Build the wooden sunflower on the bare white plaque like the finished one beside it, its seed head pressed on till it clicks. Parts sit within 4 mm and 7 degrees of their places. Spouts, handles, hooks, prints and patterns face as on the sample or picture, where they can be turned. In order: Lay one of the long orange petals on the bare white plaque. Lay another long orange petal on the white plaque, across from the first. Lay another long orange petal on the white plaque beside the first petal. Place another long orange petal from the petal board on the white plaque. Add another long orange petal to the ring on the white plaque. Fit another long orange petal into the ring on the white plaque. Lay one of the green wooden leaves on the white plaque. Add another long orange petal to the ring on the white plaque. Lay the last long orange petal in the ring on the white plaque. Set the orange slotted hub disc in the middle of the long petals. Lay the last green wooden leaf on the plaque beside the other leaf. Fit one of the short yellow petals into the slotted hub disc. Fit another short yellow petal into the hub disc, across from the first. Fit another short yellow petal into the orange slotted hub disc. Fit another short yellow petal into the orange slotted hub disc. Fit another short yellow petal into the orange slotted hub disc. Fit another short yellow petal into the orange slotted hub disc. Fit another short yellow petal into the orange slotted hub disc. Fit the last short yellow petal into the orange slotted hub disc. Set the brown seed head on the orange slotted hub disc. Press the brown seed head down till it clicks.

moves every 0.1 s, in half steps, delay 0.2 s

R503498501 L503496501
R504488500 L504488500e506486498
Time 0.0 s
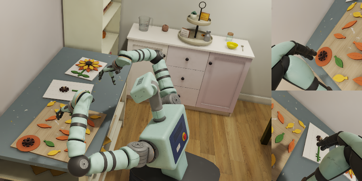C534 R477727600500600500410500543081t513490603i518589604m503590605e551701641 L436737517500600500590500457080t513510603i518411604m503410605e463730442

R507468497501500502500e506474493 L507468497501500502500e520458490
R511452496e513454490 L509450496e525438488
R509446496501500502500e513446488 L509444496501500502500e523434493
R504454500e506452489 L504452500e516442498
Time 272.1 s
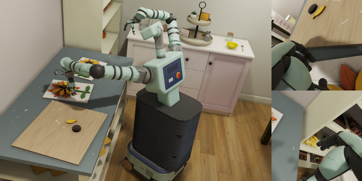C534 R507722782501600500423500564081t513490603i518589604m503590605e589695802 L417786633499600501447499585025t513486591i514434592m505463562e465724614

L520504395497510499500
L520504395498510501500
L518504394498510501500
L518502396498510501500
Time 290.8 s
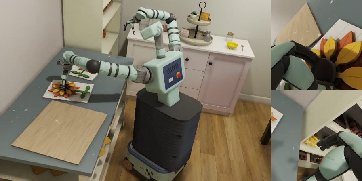C534 R507722782501600500423500564081t513490603i518589604m503590605e589695802 L399785664500600499508501600046t513491605i517432605m503433605e454726637

hold
Lt501474495i500517497m500510498
L503498501t500491499i500506499m500504499
Lt500501500i500499500m500499500
Lt500501500m500499500
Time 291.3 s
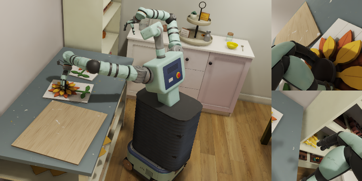C534 R507722782501600500423500564081t513490603i518589604m503590605e589695802 L399785664500600500508500600046t513491605i518432606m503433606e454726637

Lt500501500i500499500m500498500
Lt500502500i500498500m500498500
Lt500505500i500495500m500495500
L504496499t500505500i500492500m500493500
Lt500503500i500495500m500496500
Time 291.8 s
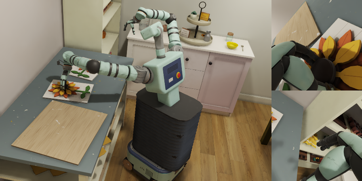C534 R507722782501600500423500564081t513490603i518589604m503590605e589695802 L399786664500600500508500600054t513495605i518428606m503429606e454726637

Lt500501500i500499500
L503494501t500499500
L503482501498500501500
L504468500i500501500
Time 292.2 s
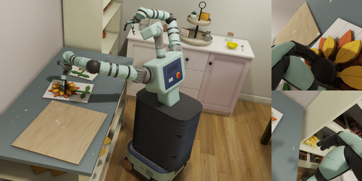C534 R507722782501600500423500564081t513490603i518589604m503590605e589695802 L399786664500600500508500600062t513498605i518423606m503424606e454726637

L505462502
L506464504
L505476502
hold
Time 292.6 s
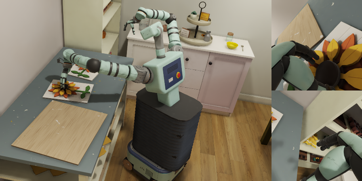C534 R507722782501600500423500564081t513490603i518589604m503590605e589695802 L400779665500600499508501600060t513497605i518424606m503424606e455723637

hold
hold
Lt504497500i500497499m500499500
Lt526483499i501488498m500491500
Lt544462489i503472490m500474498
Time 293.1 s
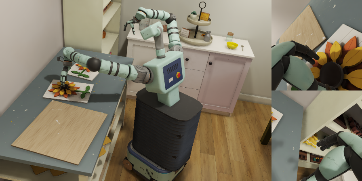C534 R507722782501600500423500564081t513490603i518589604m503590605e589695802 L400778665500600499508501600060t514497605i518424605m503424606e455722637

Lt541443473i504464482m500462491
Lt515436462i503472482m501463484
Lt491449467i502485488m501474483
hold
